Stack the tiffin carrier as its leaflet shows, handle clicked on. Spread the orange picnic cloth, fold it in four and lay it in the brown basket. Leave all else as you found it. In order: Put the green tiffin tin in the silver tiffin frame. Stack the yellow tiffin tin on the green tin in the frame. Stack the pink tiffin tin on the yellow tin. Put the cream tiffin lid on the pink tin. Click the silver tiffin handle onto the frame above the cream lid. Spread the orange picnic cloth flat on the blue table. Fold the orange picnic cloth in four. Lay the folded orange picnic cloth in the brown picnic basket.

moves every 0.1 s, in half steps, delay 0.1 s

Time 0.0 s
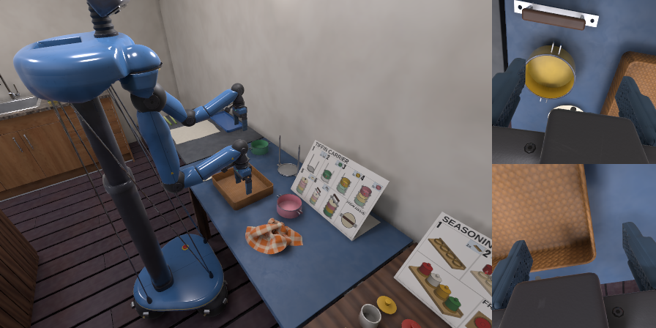C535 R483706495500600500550500413094e413662459 L481676605500600500550500413094e411642574

hold
L479504515501496496500
L446512537505490491500
L421518552505488491500
L408520559504486495500
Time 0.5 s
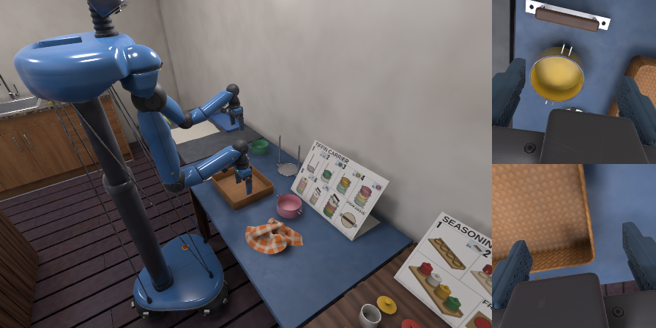C535 R483706495500600500550500413094e413662459 L473678610504600502554499416094e405645575

L405522562502484499500
L405524562502484501500
L405522562499484502500
L404522560499484504500
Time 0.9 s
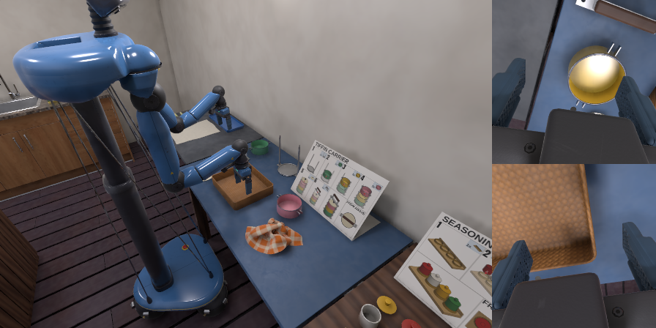C535 R483706495500600500550500413094e413662459 L450684626506600503565499424094e389653577

L404522560498484506500
L404522560496484505500
L402522559496484505500
L404522560496484505500
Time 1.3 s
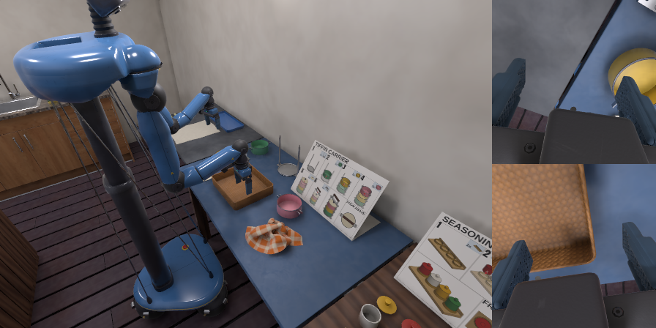C535 R483706495500600500550500413094e413662459 L431688638502600502573499432094e382655579

L406520561497484503500
L408520559499484502500
L416518555499486502500
L426516548499488502500
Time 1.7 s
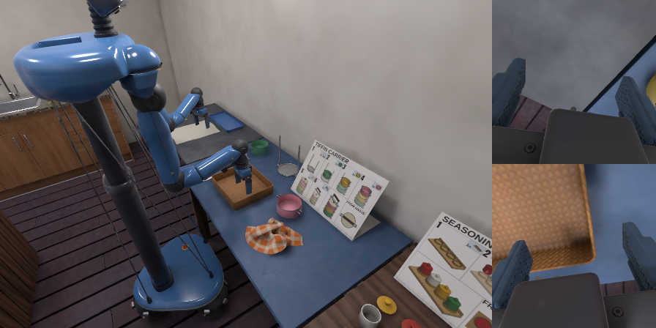C535 R483706495500600500550500413094e413662459 L410693652501600500581499441094e376655583

L439512539502490501500
L454510529502492501500
L472506517
hold
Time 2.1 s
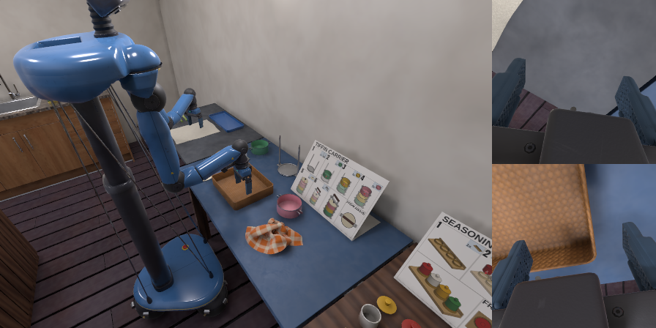C535 R483706495500600500550500413094e413662459 L398696660501600500585499447094e372654587

L500500500
hold
hold
B501499496
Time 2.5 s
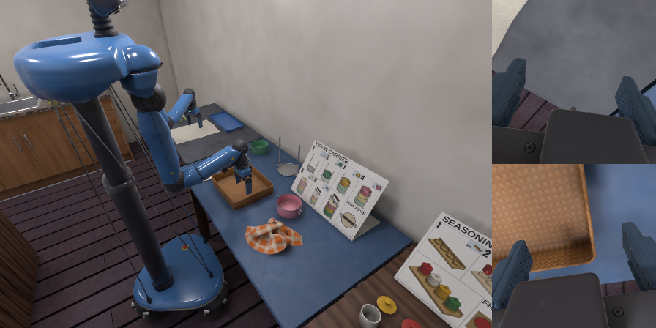C535 R483706495500600500550500413094e413662459 L398696661500600500585500447094e371654587

B503497485
B506494471
B509492458
B511489446
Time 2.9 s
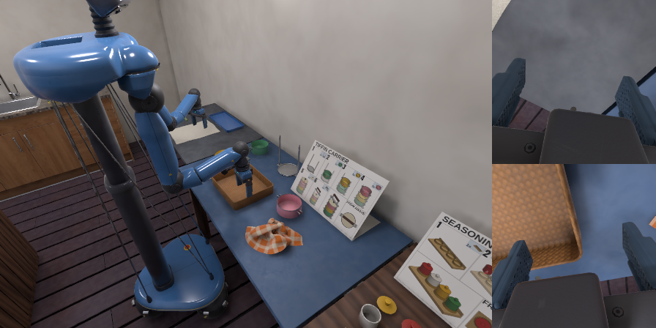C535 R485706487500600500544500410094e413662456 L410696658501600500581499441094e377654586

B512487437
B513486432
B514486430
B514486430
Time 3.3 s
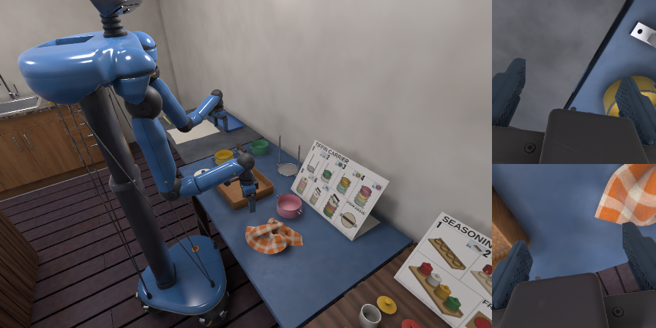C535 R489706461500600500526500403094e413662446 L450696644500600500568500426094e402654581

B513486434
B511488441
B510490450
B508493462
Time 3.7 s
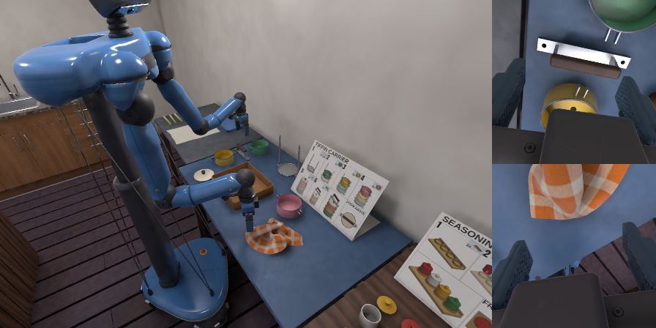C535 R488706433500600500505500400094e409662433 L488696620500600500551500414094e430654567

B505495476
B501498490
hold
hold
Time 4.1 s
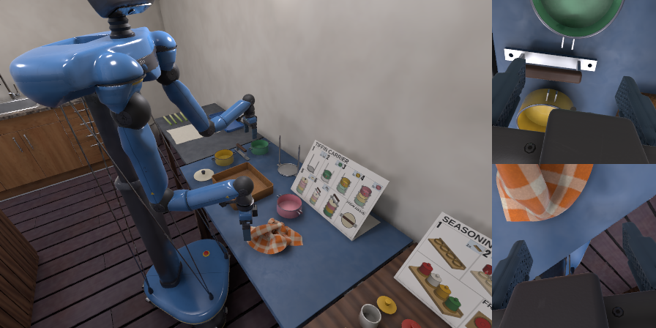C535 R487706428500600500500500400094e408662431 L495696614500600500547500412094e435654563

hold
hold
hold
hold
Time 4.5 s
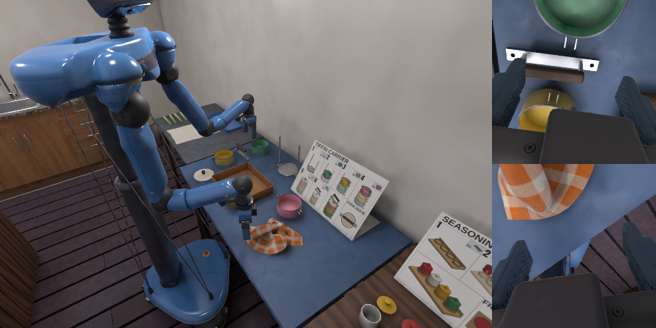C535 R486706428500600500500500400094e408662431 L495696614500600500547500412094e435654564

hold
hold
L523524498500500500460
L550552493500500500460
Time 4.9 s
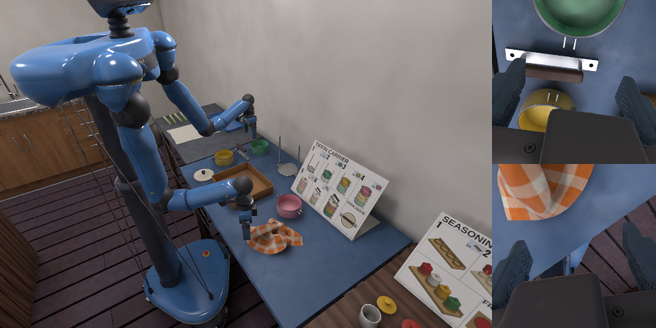C535 R486706428500600500500500400094e408662431 L497698614500600500547500412094e436653564

L567566492500500500460
L573572492
L567572492
L554570493
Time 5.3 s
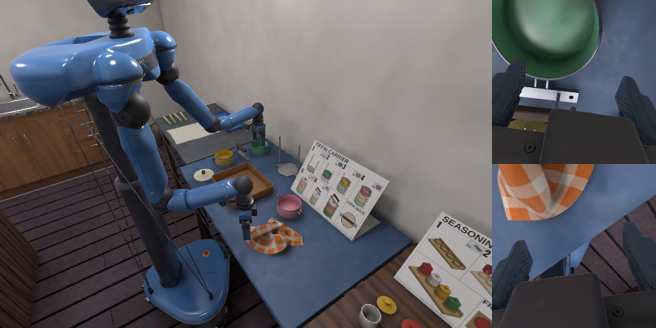C535 R487706428500600500500500400094e408662431 L511714612499600500547500412094e446648567

L535566495
L517558499501500498468
L506544500
L502530501
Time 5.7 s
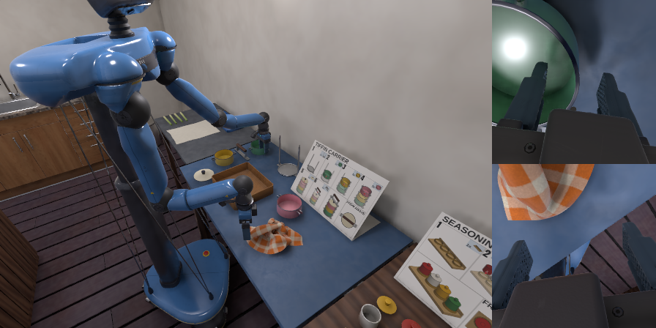C535 R486706428500600500500500400094e408662431 L516726611499600499547500412049e452643569

L500514500
hold
hold
hold
